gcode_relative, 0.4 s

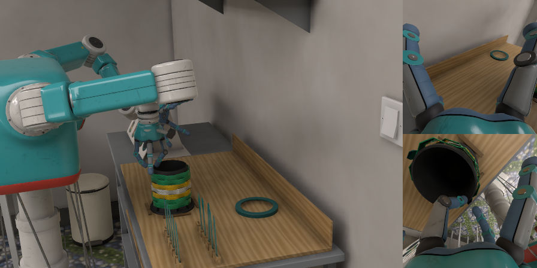R 329 -110 972, -1 2 -100, -97 26 1, 17, tips 0 -15 123, 94 0 110, 0 15 123, -94 0 110. L 511 141 1012, 70 -70 -14, -43 -57 70, 126, tips 0 94 109, 92 0 111, 0 -94 110, -95 0 109. Base. Camera -1 -1533 1492, 31 91 -29, 94 -34 -4

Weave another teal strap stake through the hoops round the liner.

T1 G91 G1 X-0.6 Y-4.7 Z19.6 A0.0 B0.0 C0.0 S16.9
